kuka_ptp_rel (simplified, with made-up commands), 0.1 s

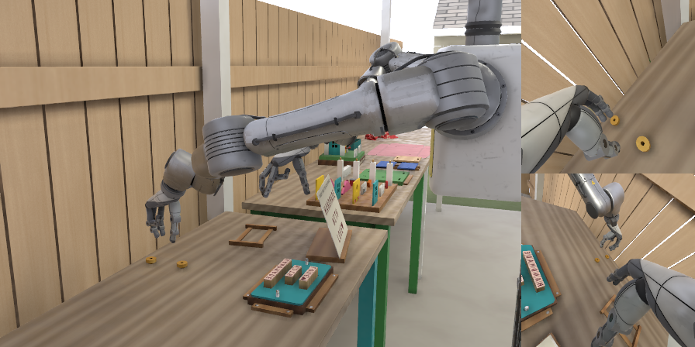R joints 82 74 -112 133 23 -39 83, 544 -201 194, 0 0 -100, 88 48 1, 104, tips 9 -10 133, 25 110 136, 7 113 135, -11 44 72. L joints 73 24 -89 64 52 -41 56, 811 16 98, 0 0 -100, -94 34 0, 47, tips 13 -19 134, 25 -82 135, 7 -83 135, -11 -43 72. Torso joints 840. Base. Camera 40 1094 543, 40 -89 -21, -91 -41 -1

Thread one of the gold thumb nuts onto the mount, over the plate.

R: PTP_REL {A1 0.07, A2 -0.31, A3 -0.04, A4 -0.50, A5 0.35, A6 0.27, A7 -0.15}
L: PTP_REL {A1 0.01, A2 -0.45, A3 -0.07, A4 -1.02, A5 0.75, A6 0.36, A7 -0.78}
L: GRIP(46.5)
SET_base({forward 8.9, left 0.4, turn_left 0.05})
